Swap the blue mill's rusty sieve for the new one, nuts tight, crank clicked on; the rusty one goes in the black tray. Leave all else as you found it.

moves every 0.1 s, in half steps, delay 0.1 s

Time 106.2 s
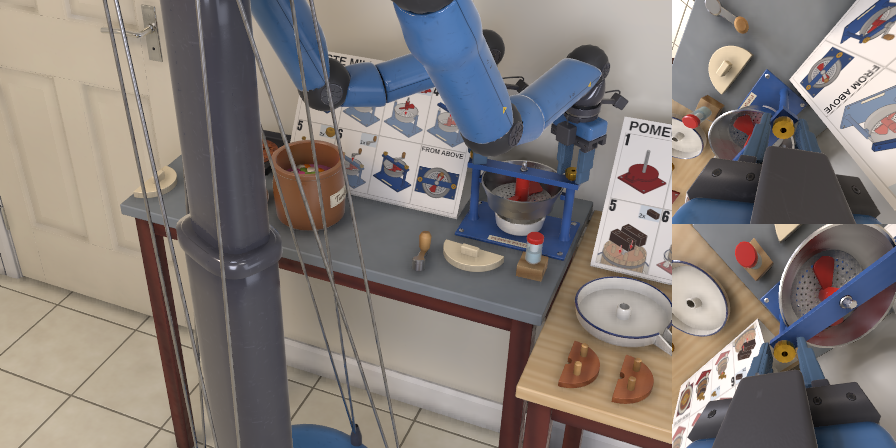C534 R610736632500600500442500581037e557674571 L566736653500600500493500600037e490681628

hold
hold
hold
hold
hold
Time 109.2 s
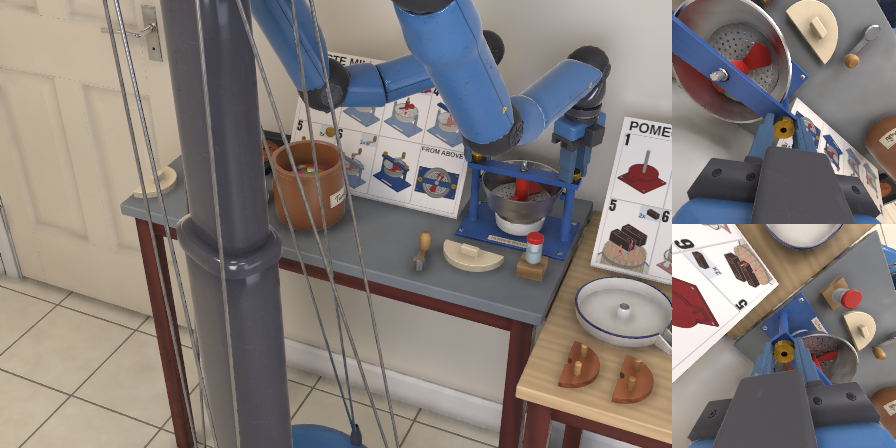C534 R610736632500600501414500449029e557674571 L566736653500600500400500501029e490681628

R499500498498610501500 L500500500500610500500
R499500498498610501500 L500500500500608500500
R499500498498600501510 L500500500500600500510
R499500498498562501508 L500500500500562500508
L500500500500522500500
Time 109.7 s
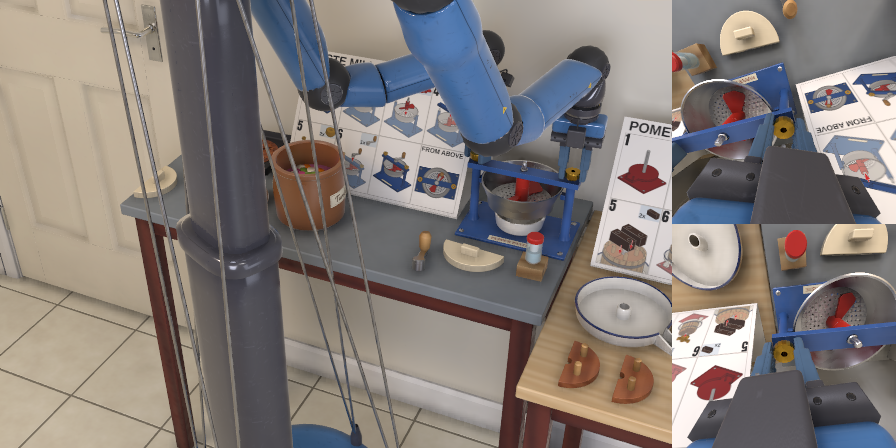C534 R610736632500600501407500537029e557674571 L566736653500600500439500579029e490681628

hold
R500498500500500500500
hold
R500500500500492500500 L500500500500492500500
R500500500500454500500 L500500500500454500500
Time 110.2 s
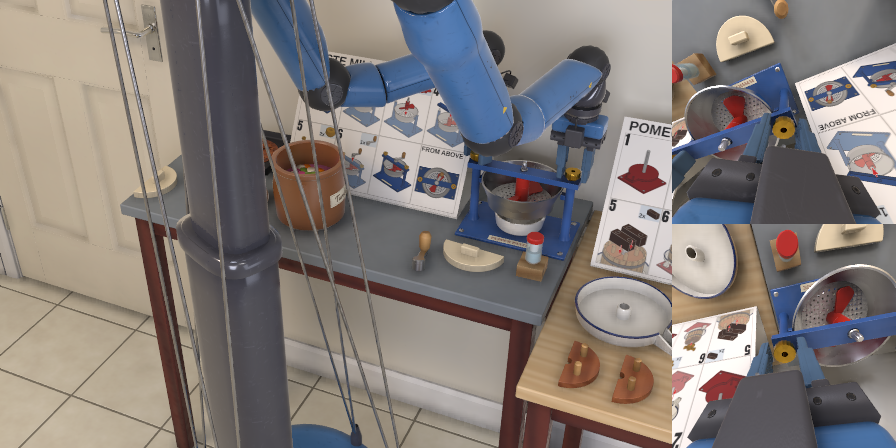C534 R610736632500600500411500546037e557674571 L566736653500600500447500585037e490681628

R500498500500414500500 L500498500500414500500
R498498501500396500500 L500498500500396500500
R498500501500392500500 L499500498500392500500
R500500500500390500500 L499500498500392500500
R500500500501392502500 L498498501500392500500
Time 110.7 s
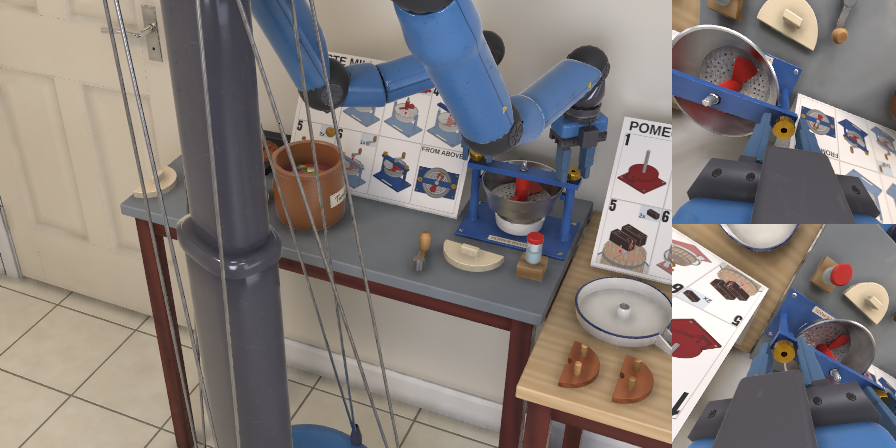C534 R610736632500600500407500462037e557674571 L566736653500600500401500516037e490681628

R500498500501392502500 L498498501500392500500
R499498498500392500500 L500500500501392502500
R499500498500392500500 L500500500501392502500
R500500500500392500500 L500500500500390500500
R500500500500392500500 L500500500500390500500
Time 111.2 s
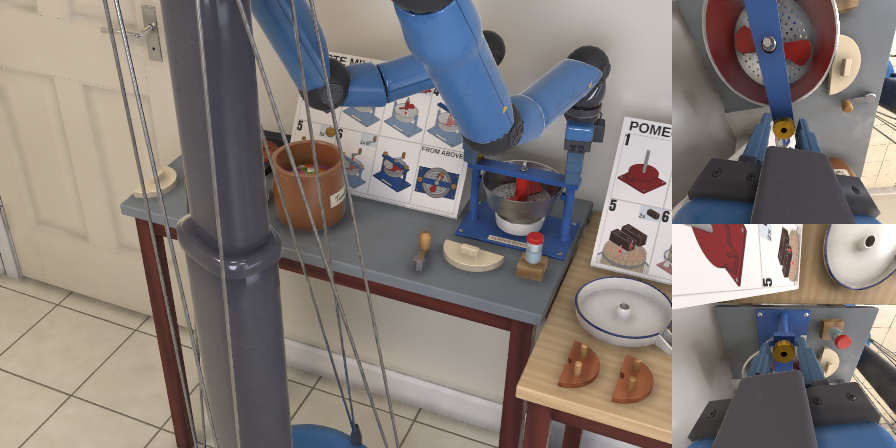C534 R610736632500600500485500401037e557674571 L566736653500600500436500423037e490681628

R500500500500392500500 L500500500500392500500
R500500500500390500500 L499498498500392500500
R500498500500392500500 L499498498500392500500
R500498500500392500500 L500500500500392500500
R497500499500392500500 L500500500500392500500
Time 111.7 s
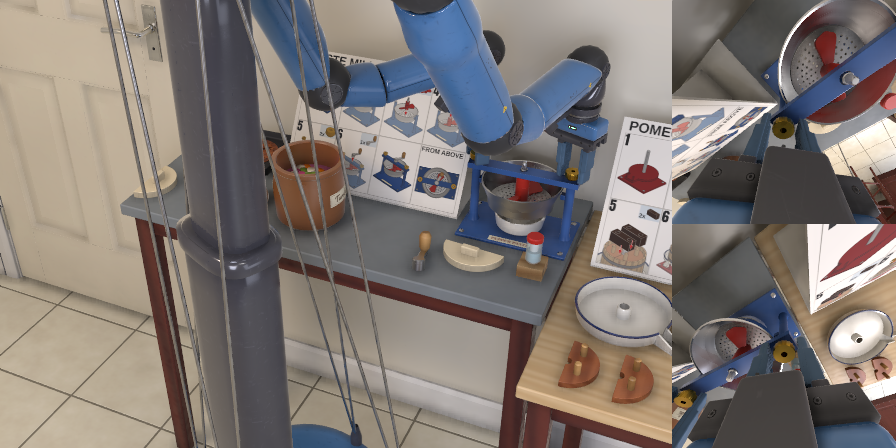C534 R610736632500600500578500437037e557674571 L566736653500600500534500406037e490681628

R499500498500392500500 L500498500500392500500
R500500500500392500500 L500498500500392500500
R501498502500392500500 L500500500500392500500
R500498500500392500500 L500500500500392500500
R500500500500392500500 L500500500500392500500
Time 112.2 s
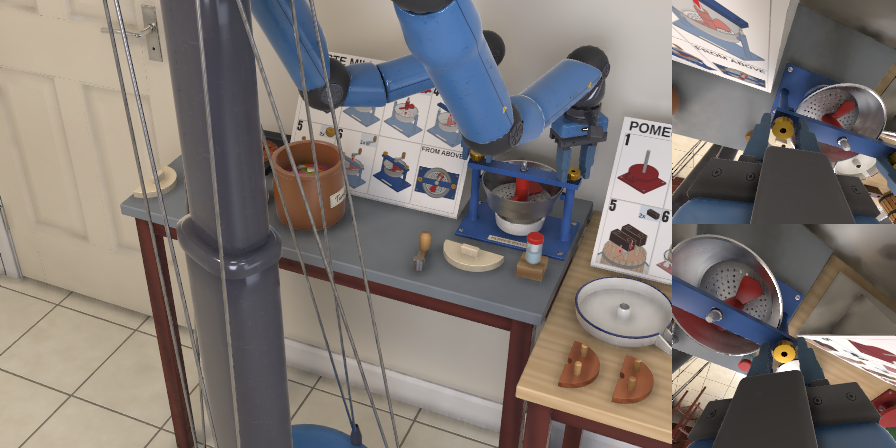C534 R610736632500600500597500525037e557674571 L566736653500600500596500471037e490681628

R499500498500392500500 L500500500502392499500
R500498500500392500500 L500500500502392499500
R500500500500392500500 L497498499500392500500
R498500501500392500500 L497498499500392500500
R498500501500392500500 L500500500500392500500
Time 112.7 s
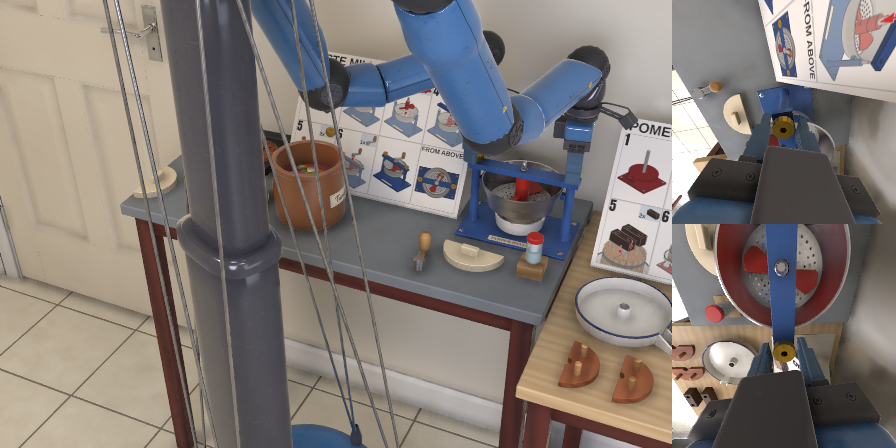C534 R610736632500600500518500598037e557674571 L566736653500600500566500575037e490681628

R500498500500392500500 L500500500500392500500
R500498500500398500500 L500500500500398500500
R499500498500436500500 L500500500500436500500
R499500498
L500498500
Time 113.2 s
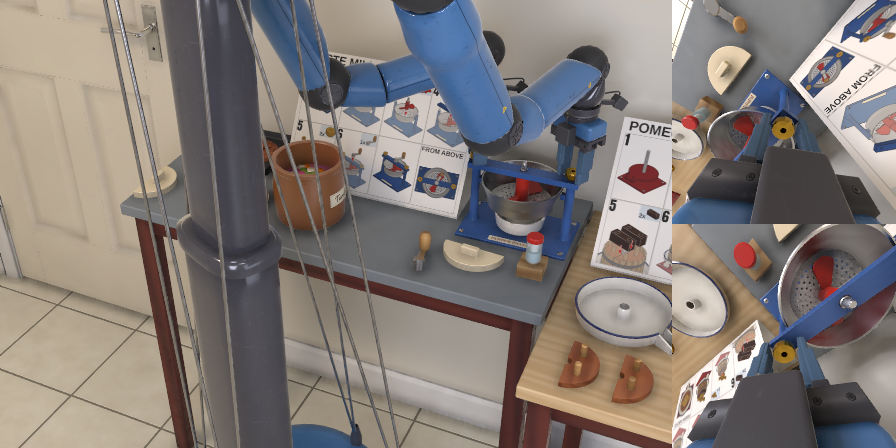C534 R610736632500600500443500582037e557674571 L566736653500600500494500600037e490681628

R500498500500500500463 L500498500502500499463
hold
hold
R500500500
hold
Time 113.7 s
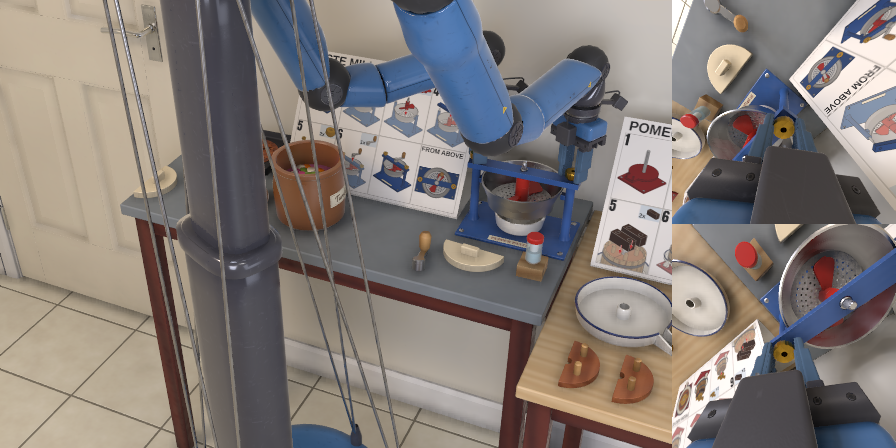C534 R610736632500600500442500581029e557674571 L566736653500600500492500600029e490681628

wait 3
R500500500500546500500 L500500500500546500500
R500500500500592500500 L500500500500592500500
R500500500500608500500 L498500501500608500500
R500500500500608500500 L498500501500608500500
R500500500500608500500 L498500501500608500500
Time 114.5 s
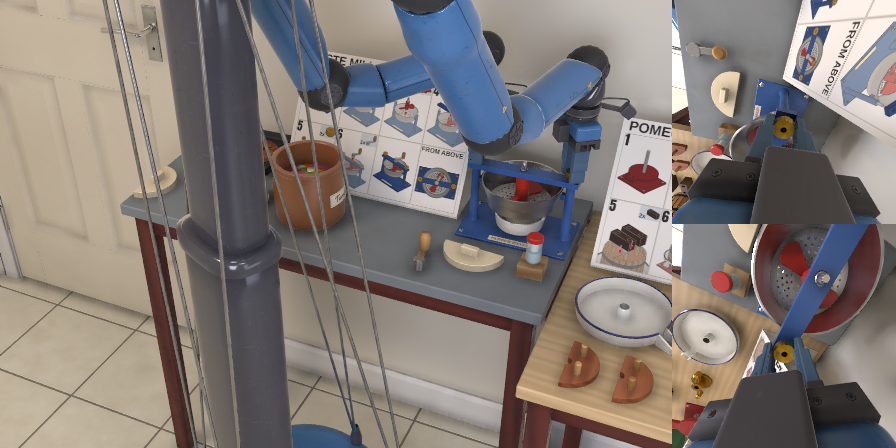C534 R610736632500600500483500598029e557674571 L566736653500600500536500593029e490681628

R500500500500608500500 L500500500500608500500
R500500500500610500500 L500500500500610500500
R500500500500610500500 L500500500500610500500
R499500498500608500500 L501500502500608500500
R499500498500608500500 L501500502500608500500
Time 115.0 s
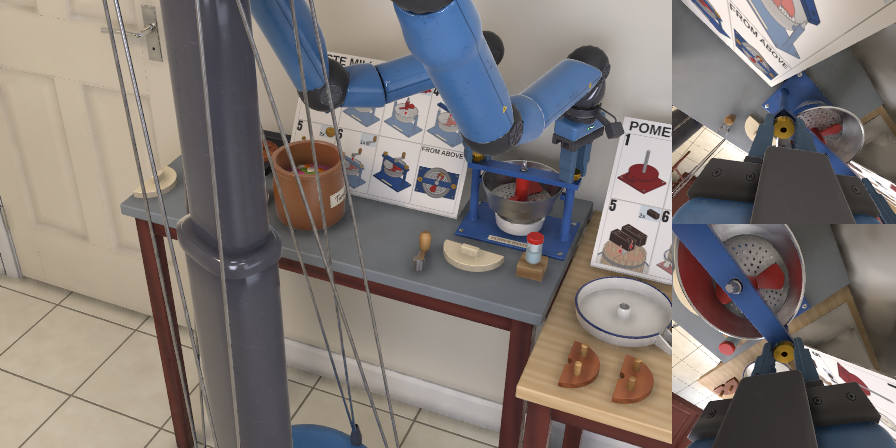C534 R610736632500600500576500565029e557674571 L566736652500600500599500516029e489681628

R499500498498608501500 L501500502500608500500
R499500498498608501500 L501500502500608500500
R499500498498608501500 L501500502500608500500
R499500498498608501500 L501500502500608500500
R499500498498610501500 L501500502500608500500
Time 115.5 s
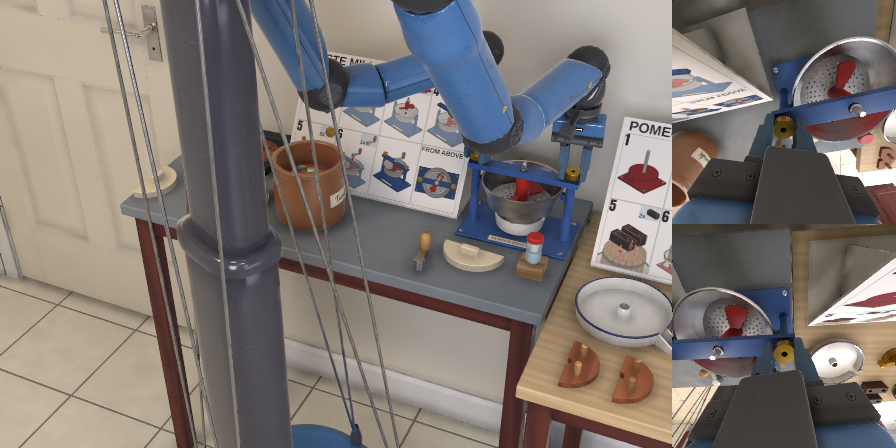C534 R610736632500600500591500458029e557674571 L566736653500600500556499417029e489681628

R499500498498610501500 L500500500500608500500
R499500498498608501500 L500500500500610500500
R499500498500608500500 L502500499500610500500
R499500498499608498500 L502500499500608500500
R500500500498608501500 L502500499500608500500
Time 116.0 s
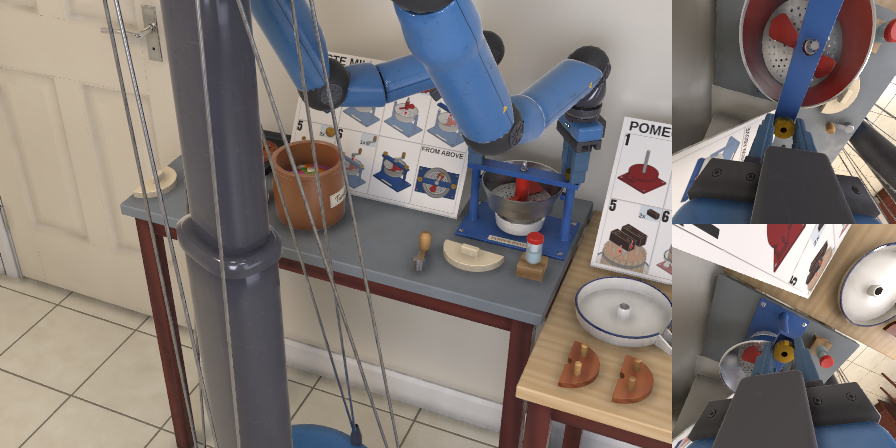C534 R610736632500600500510500401029e557674571 L566736653500600500457500410029e490681628

R500500500498608501500 L500500500500608500500
R500500500500608500500 L500500500500608500500
R500500500500608500500 L500500500500608500500
R500500500500610500500 L500500500500610500500
R500500500498608501500 L500500500500608500500
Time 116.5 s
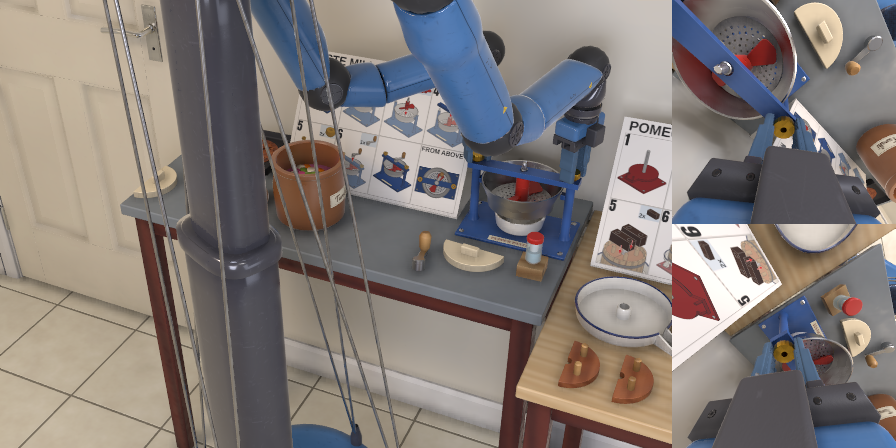C534 R610736632500600500426500432029e557674571 L566736653500600500402500480029e490681628

R500500500498608501500 L500500500500608500500
R500500500500608500500 L500500500500608500500
R500500500500602500510 L499500498500602500510
R500500500500564500508 L500500500500564500508
hold
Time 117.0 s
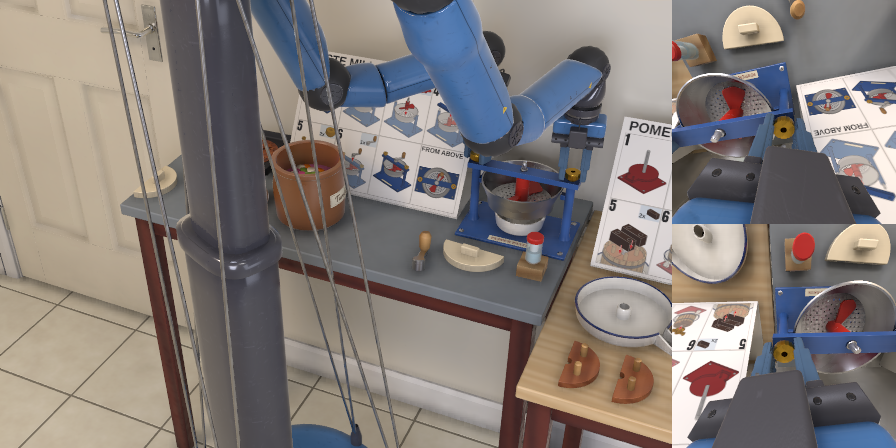C534 R610736632500600500407500537029e557674571 L566737653500600500439500580029e490681628

L500500500
hold
R500500500
R500500500500492500500 L500500500500492500500
R500500500500454500500 L500500500500454500500
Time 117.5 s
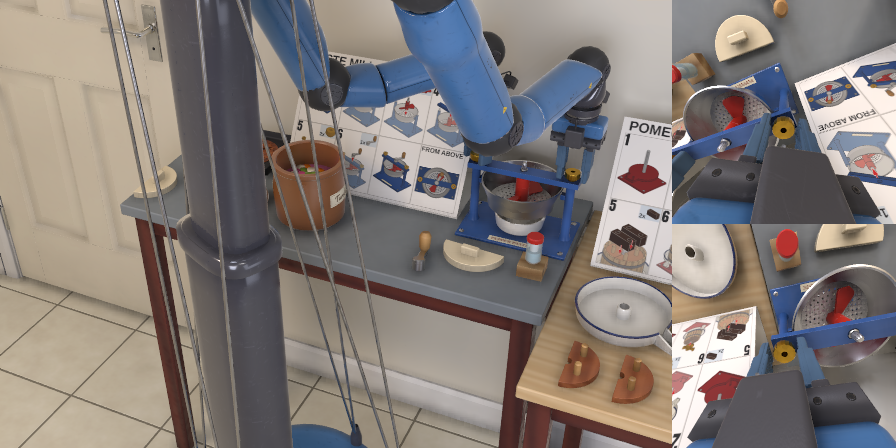C534 R610736632500600500411500545037e557674571 L566737653500600500447500585037e490681628

R500500500500414500500 L500498500500414500500
R499498498500396500500 L499498498500396500500
R497498499500392500500 L500498500500392500500
R498500501500392500500 L500500500500392500500
R500500500500392500500 L500500500500392500500
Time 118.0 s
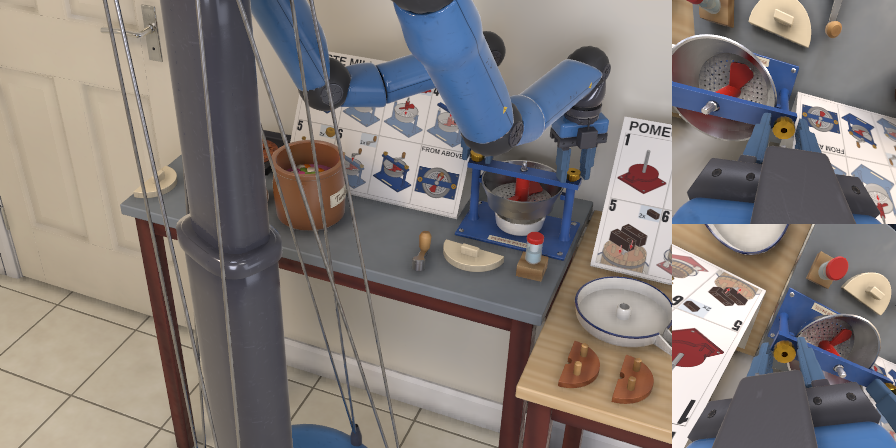C534 R610736632500600500404500472037e557674571 L566737653500600500403500526037e490681628

R500500500500392500500 L499500498500392500500
R500500500500392500500 L498500501500392500500
R500500500500392500500 L500498500500392500500
R500498500500392500500 L500498500500390500500
R499498498500390500500 L499500498500390500500
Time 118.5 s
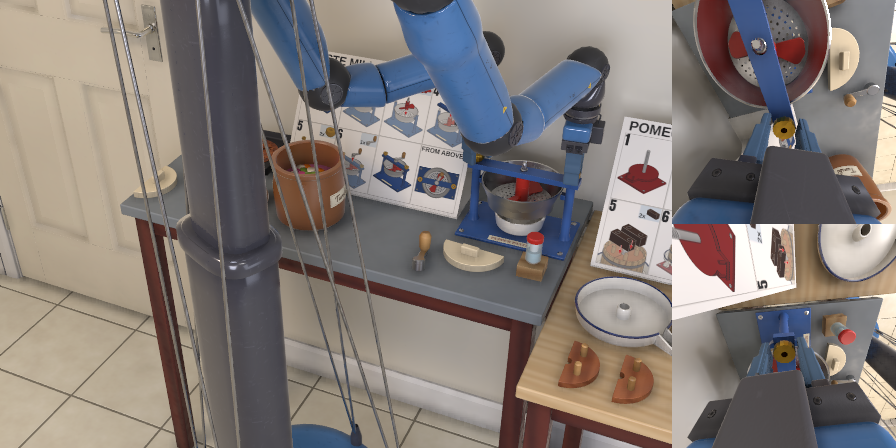C534 R610737632500600500475500403037e557674571 L566737653500600500428500430037e490681628

R499500498500392500500 L499500498500392500500
R500500500498392501500 L500500500500392500500
R500498500498392501500 L500500500500392500500
R500498500501392502500 L500500500500392500500
R500500500501392502500 L500498500500392500500
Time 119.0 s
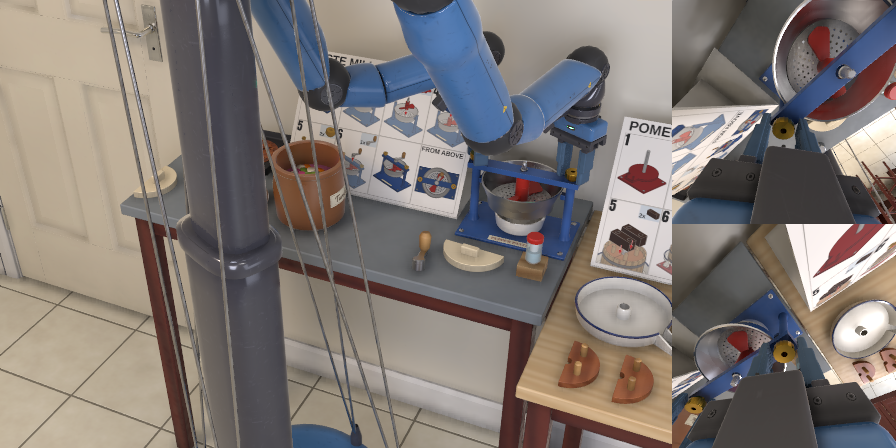C534 R610736632500600500571500429037e557674571 L566737653500600500524500403037e490681628

R500500500500392500500 L498498501500392500500
R500500500500390500500 L500500500500392500500
R497500499500392500500 L500500500500392500500
R500498500500392500500 L500498500500392500500
R500500500500392500500 L500498500500392500500
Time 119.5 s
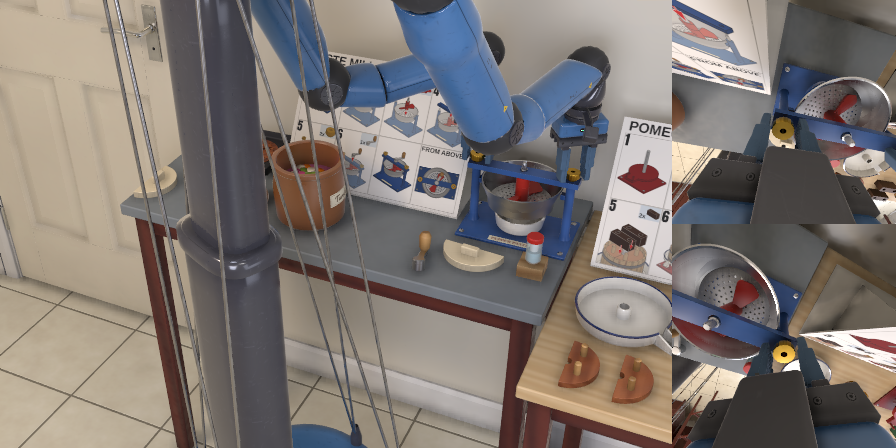C534 R610736632500600500597500525037e557674571 L566737653500600500596500471037e490681628

R500500500500392500500 L500500500500392500500
R499500498500392500500 L499500498500392500500
R500498500500392500500 L499500498500390500500
R500498500500392500500 L500500500500392500500
R498500501501392502500 L498500501500392500500
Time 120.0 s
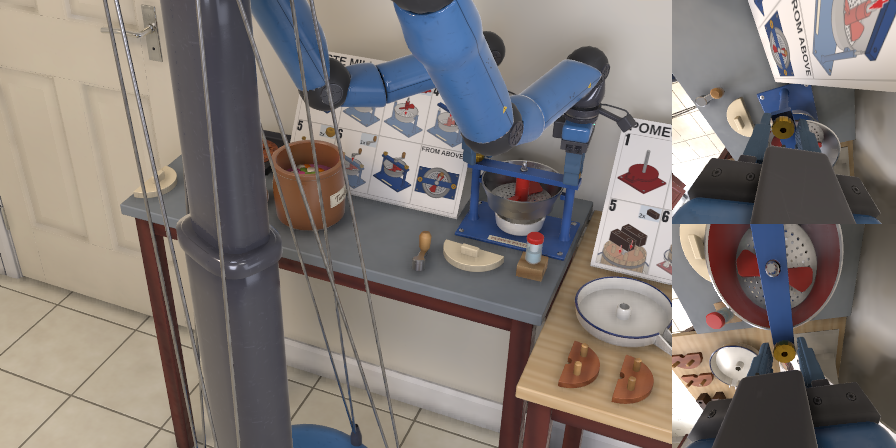C534 R610736632500600500528500596037e557674571 L566737653500600500573500568037e490681628

R498500501501390502500 L498498501502392499500
R500498500502398499500 L500498500502400499500
R500498500502438499500 L500500500500438500500
R499500498500480500500 L500500500500478500500
hold
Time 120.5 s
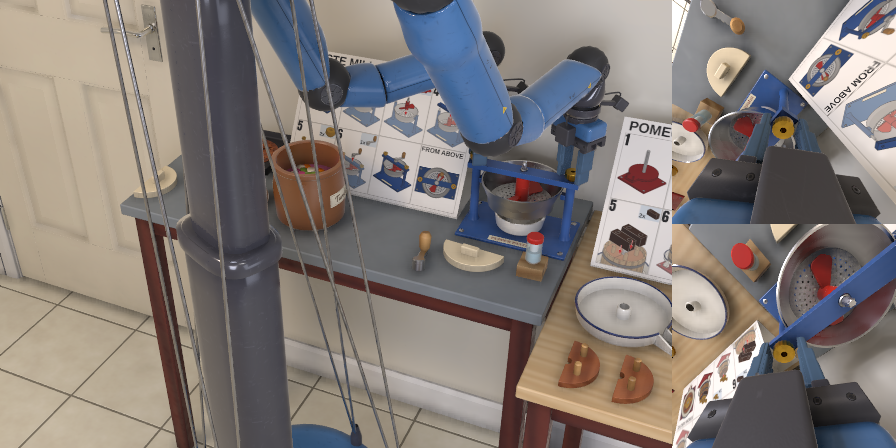C534 R610736632500600500445500584037e557674571 L566737653500600500497500600037e490681628

R500500500500500500463 L500498500500500500463
hold
L500500500
hold
hold
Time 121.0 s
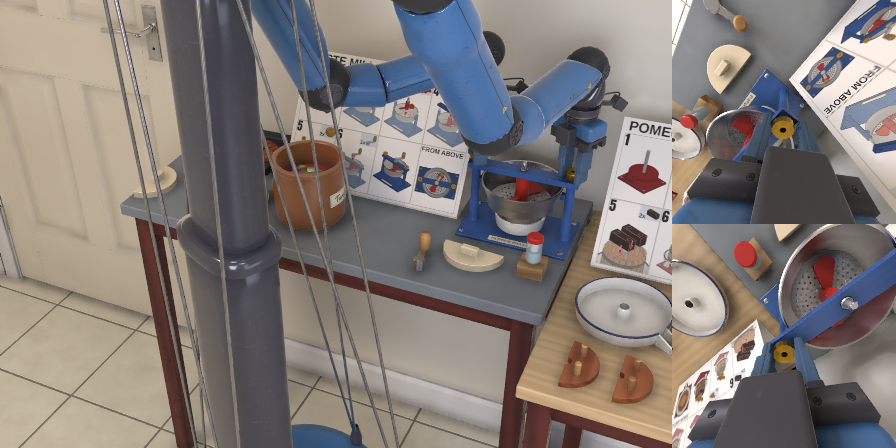C534 R610736632500600500442500582029e557674571 L566737653500600500493500600030e490681628

hold
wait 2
R500500500500544500500 L500500500500544500500
R500500500500588500500 L500500500500588500500
R500500500500604500500 L500500500500604500500
R500500500500604500500 L500500500500604500500
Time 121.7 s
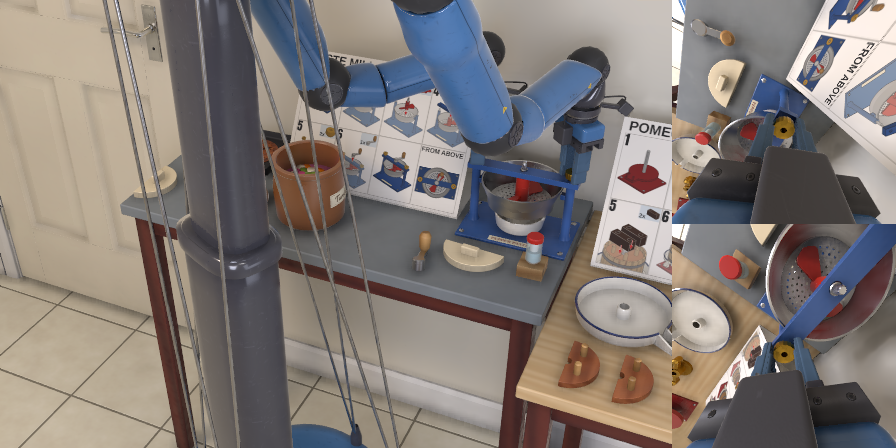C534 R610736632500600500462500593029e557674571 L566737653500600500516500599029e490681628

R500500500500604500500 L500500500500604500500
R500500500500604500500 L500500500500604500500
R500500500500604500500 L500500500500604500500
R500500500500604500500 L500500500500604500500
R500500500500604500500 L500500500500606500500
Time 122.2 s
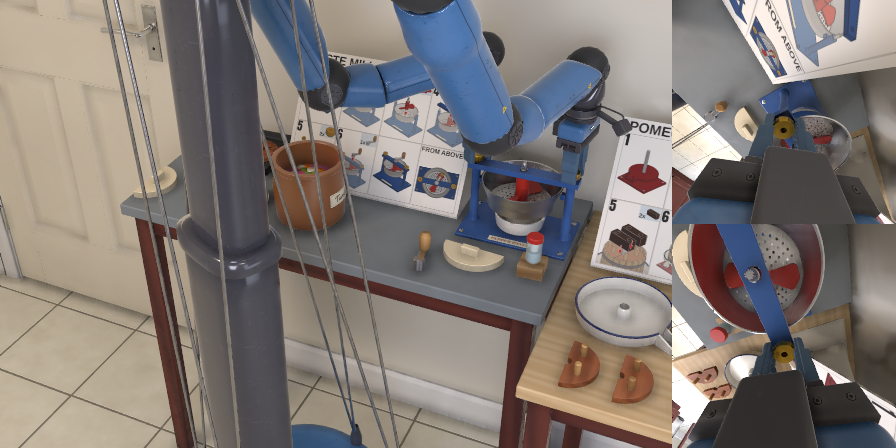C534 R610737632500600500565500576029e557674571 L566737653500600500595500532029e490681628

R500500500498604501500 L500500500500604500500
R499500498498604501500 L500500500500604500500
R499500498500604500500 L500500500500604500500
R499500498500604500500 L500500500500604500500
R499500498500604500500 L500500500500604500500
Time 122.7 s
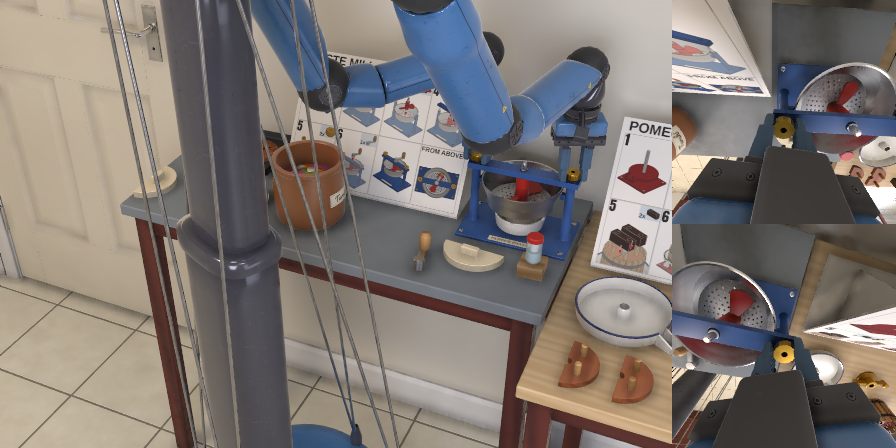C534 R610737632500600500600500497029e557674571 L566737653500600500584500445029e489681628

R500500500500604500500 L500500500500604500500
R500500500500604500500 L500500500500604500500
R500500500500604500500 L500500500500604500500
R499500498500602500500 L500500500500602500500
R499500498500588500500 L500500500500588500500
